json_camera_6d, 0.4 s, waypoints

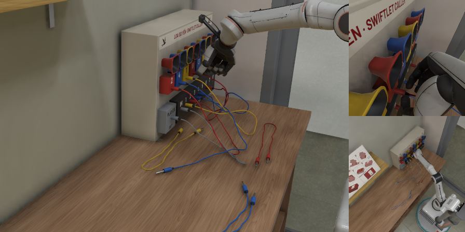R 99 -156 1716, -54 74 40, 37 -22 90, 7, tips 24 46 155, 25 87 157, 9 62 105, -14 57 93, -30 56 84. Base. Camera 684, 4 -93 -37
{"arm": {"position": [0.099, -0.156, 1.716], "rotation": [-0.761, -0.630, 0.153, 0.366, -0.223, 0.904], "gripper": 0.007, "thumb": [0.024, 0.046, 0.155], "index": [0.025, 0.087, 0.157], "middle": [0.009, 0.062, 0.105], "ring": [-0.014, 0.057, 0.093], "little": [-0.030, 0.056, 0.084]}, "base": [0.000, 0.000, 0.000]}

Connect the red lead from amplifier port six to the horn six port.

{"arm": {"position": [0.103, -0.153, 1.714], "rotation": [-0.761, -0.630, 0.153, 0.366, -0.223, 0.904], "gripper": 0.001, "thumb": [0.024, 0.052, 0.155], "index": [0.026, 0.079, 0.157], "middle": [0.009, 0.062, 0.105], "ring": [-0.014, 0.057, 0.094], "little": [-0.030, 0.056, 0.085]}, "base": [0.000, 0.000, 0.000]}
